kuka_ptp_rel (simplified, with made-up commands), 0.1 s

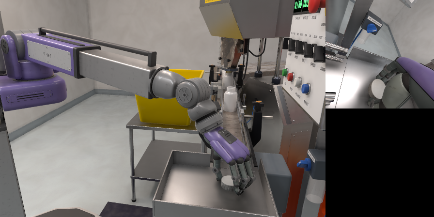R joints 70 83 260 -4 -47 7, 341 -777 15, 0 0 -100, 27 -96 0, 44, tips 15 15 122, 21 73 123, 4 76 123, -12 77 119, -28 81 106. Torso joints 687. Camera -88 -1136 373, 52 80 -31, 84 -54 0

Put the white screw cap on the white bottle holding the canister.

GRIP(36.9)
SET_thumb({thumb_x 0.0, thumb_y 1.1, thumb_z 0.0})
SET_middle({middle_x 0.0, middle_y -1.5, middle_z 0.0})
SET_ring({ring_x 0.0, ring_y -1.5, ring_z 0.0})
SET_little({little_x 0.0, little_y -3.1, little_z 0.9})
